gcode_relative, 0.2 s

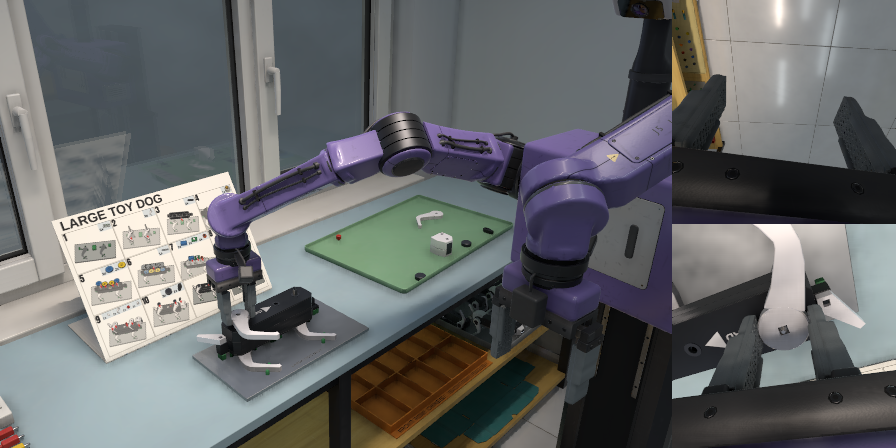R 578 -453 818, 0 0 -100, 100 -4 0, 41. L 492 151 1017, 0 0 -100, 0 100 0, 94. Base. Camera 1026 476 1461, -54 -73 -41, -80 60 -1

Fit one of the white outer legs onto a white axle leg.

T1 G91 G1 X-0.5 Y-0.8 Z-2.5 A0.0 B0.0 C0.0 S1.1
